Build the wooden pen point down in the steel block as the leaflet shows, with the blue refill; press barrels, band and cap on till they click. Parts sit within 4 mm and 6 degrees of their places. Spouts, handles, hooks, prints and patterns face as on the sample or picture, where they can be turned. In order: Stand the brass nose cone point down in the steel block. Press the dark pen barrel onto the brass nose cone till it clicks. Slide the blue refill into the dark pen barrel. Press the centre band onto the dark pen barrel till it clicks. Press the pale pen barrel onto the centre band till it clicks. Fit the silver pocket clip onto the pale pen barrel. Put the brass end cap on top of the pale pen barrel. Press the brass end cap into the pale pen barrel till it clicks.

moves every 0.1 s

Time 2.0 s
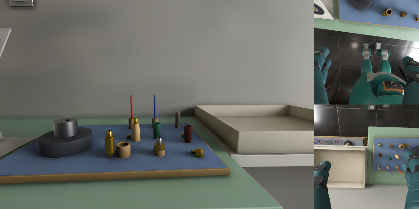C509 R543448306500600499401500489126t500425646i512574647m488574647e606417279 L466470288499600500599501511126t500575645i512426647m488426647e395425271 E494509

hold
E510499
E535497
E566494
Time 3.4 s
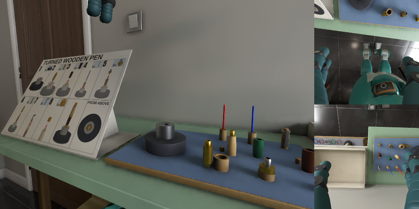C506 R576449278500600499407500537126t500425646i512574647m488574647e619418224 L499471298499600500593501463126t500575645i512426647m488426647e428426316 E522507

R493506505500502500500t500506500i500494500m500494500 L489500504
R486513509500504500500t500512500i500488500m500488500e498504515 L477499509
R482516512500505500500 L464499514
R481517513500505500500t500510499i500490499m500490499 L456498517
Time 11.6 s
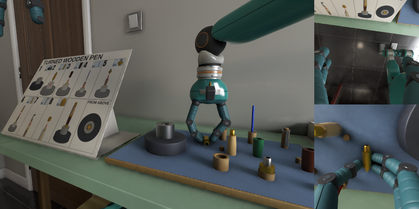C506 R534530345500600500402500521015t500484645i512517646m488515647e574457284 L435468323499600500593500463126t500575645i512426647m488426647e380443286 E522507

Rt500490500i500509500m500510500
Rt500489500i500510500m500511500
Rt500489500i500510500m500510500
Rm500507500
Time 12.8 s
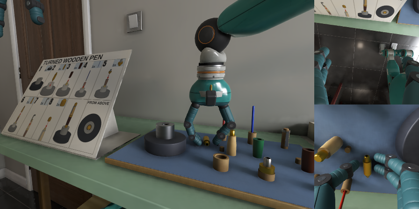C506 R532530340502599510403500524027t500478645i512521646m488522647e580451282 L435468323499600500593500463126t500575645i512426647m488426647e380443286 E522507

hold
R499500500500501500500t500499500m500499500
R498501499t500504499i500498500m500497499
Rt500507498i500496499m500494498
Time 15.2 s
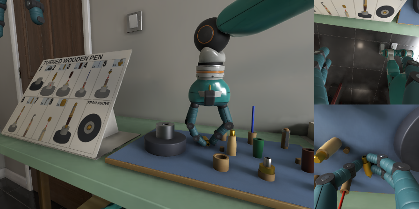C506 R532530340502599510403500525010t500484644i512508646m488515645e579451282 L435468323499600500593500463126t500575645i512426647m488426647e380443286 E522507

hold
hold
Rt500503499i500496499m500499500
Rt500501500i500501500m500501500
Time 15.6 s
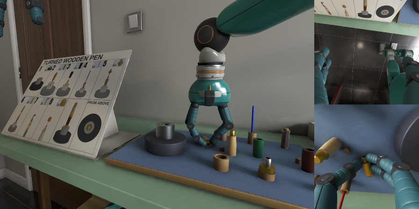C506 R532530340502599510403500525010t500484644i512507646m488514645e579451282 L435468323499600500593500463126t500575645i512426647m488426647e380443286 E522507

Rt500499500i500502500m500502500
Rt500497500i500503500m500503500
Rt500496500i500505500m500504500
Rt500493500i500512500m500507500
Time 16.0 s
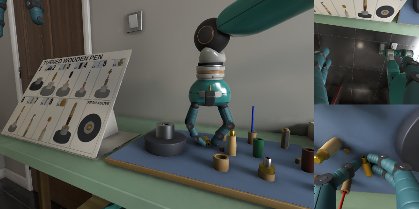C506 R532531340503599510403500525016t500481645i512510645m488518645e579451282 L435468323499600500593500463126t500575645i512426647m488426647e380443286 E522507

Ri500517501m500505501
Rt500497501i500518501
Ri500515501
Ri500512501
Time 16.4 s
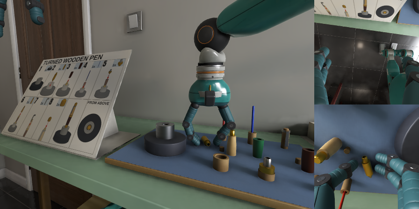C506 R532530340503599510403500525030t500476645i512525646m488522646e579451282 L435468323499600500593500463126t500575645i512426647m488426647e380443286 E522507

R500501500499496500500m500501500
R500501499498489500500
R500501499497484500500t500499500i500503501
R501501499496481499500i500501501
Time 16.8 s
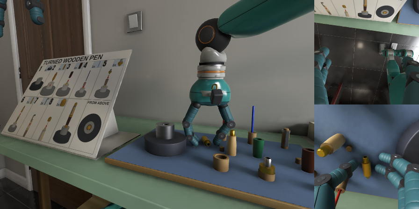C506 R532530339501600507400500507033t500476646i512530646m488523646e580452282 L435468323499600500593500463126t500575645i512426647m488426647e380443286 E522507

R501501498496481499500i500499501
R501502498496481499500i500497501e498501500
R501502498497481499500i500495501
R502502498497482499500i500494501
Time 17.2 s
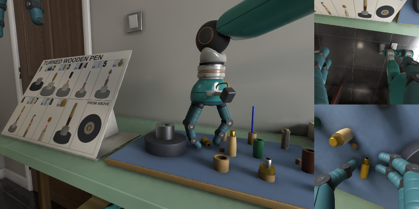C506 R532531339500600502402500478033t500476646i512529647m488523646e579454282 L435469323499600500593500463126t500575645i512426647m488426647e380443286 E522507

R502502499497486499500i500493500
Ri500493500
Ri500493499
R502502499500500500500i500493499
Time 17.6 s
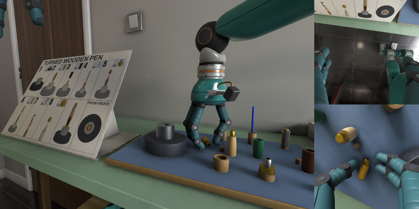C506 R532531338500600500405500469031t500476646i512525647m488523646e579455283 L435469323499600500593500463126t500575645i512426647m488426647e380443286 E522507

R502502500
Ri500495499
R502502500500500499500t500502500i500496499m500499500
R503502500t500505498i500495498m500497499
R503503500500499499500t500508498i500494498m500495499
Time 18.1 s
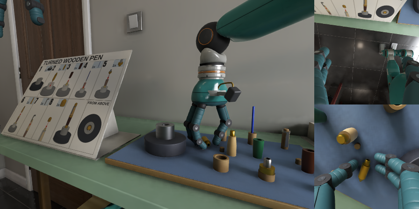C506 R533531338500600500405500468029t500476646i512522647m488523646e579455282 L435469323499600500593500463126t500575645i512426647m488426647e380443286 E522507

Rt500507498i500494499m500495499
Rt500505499i500495499m500496499
Rt500504499i500496499m500495499
Rm500494499
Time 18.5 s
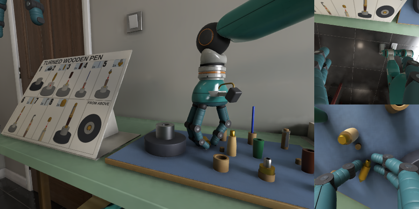C506 R533531338500600500405500467016t500484643i512516645m488520645e579455282 L435469323499600500593500463126t500575645i512426647m488426647e380443286 E522507

Ri500498500
Rt500502500i500498500
Ri500498500m500496500
Rt500502500i500498500
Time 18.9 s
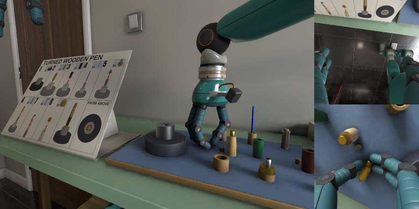C506 R533531338500600500405500467011t500487643i512513645m488517645e579455282 L435469323499600500593500463126t500575645i512426647m488426647e380443286 E522507

Ri500498500m500496500
Rt500502499i500498500m500496499
Rt500502500m500495499
hold
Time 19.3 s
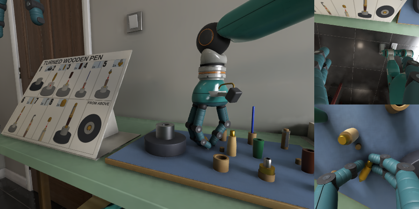C506 R533531338500600500406500467009t500488643i512511645m488517645e579455282 L435469323499600500593500463126t500575645i512426647m488426647e380443286 E522507

Ri500499500
Rt500502499i500498500
Rm500495499
hold
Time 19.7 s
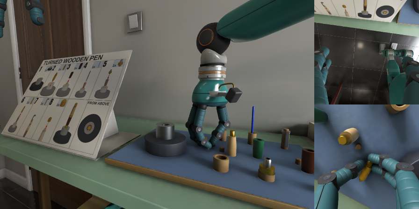C506 R533531338500600500406500467008t500488643i512510645m488516645e579455282 L435469323499600500593500463126t500575645i512426647m488426647e380444286 E522507

R501498501
R501493501t500502500
R500486500
R500481500t500503499
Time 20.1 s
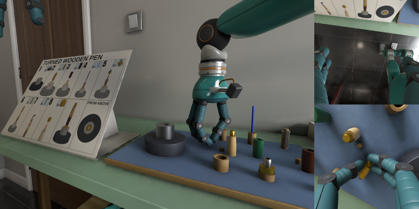C506 R533528338500600500405500468007t500488644i512510645m488515645e579454282 L435469323499600500593500463126t500575645i512426647m488426647e380443286 E522507

R500479500t500504499i500499500
R499480500
R500486500
R500494500i500499500m500495500
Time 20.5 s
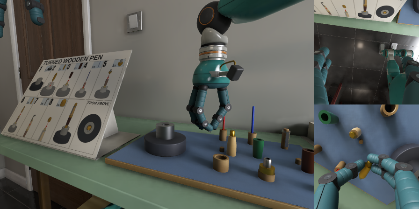C506 R533520338500600500405500468007t500488644i512509645m488515646e580450281 L435469323499600500593500463126t500575645i512426647m488426647e380443286 E522507

Rt500504498m500495499
Ri500498500
Rt500504499
R500495500500502502500t500502499i500499500m500496499
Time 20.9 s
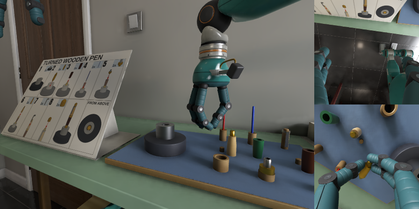C506 R533520338500600500405500468006t500489644i512509645m488515646e580450281 L435469323499600500593500463126t500575645i512426647m488426647e380443286 E522507

R499487500499505505500t500502500i500501500e504493497
R497484500498508507500t500501500i500502501m500497500
R496486500497511510500t500501500i500502501m500498500
R496490499496513512500t500499500
